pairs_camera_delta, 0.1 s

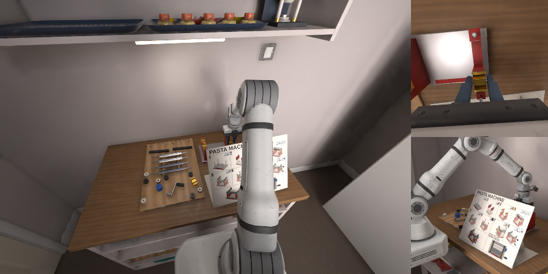R 158 30 923, 0 75 67, 98 -13 15, 28. Base. Camera 1608, 0 -74 -67

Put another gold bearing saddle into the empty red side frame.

rotation rx=-0.1 ry=+0.0 rz=+0.0 grip=+12 | base forward=+0 left=+0 turn_left=+0.0
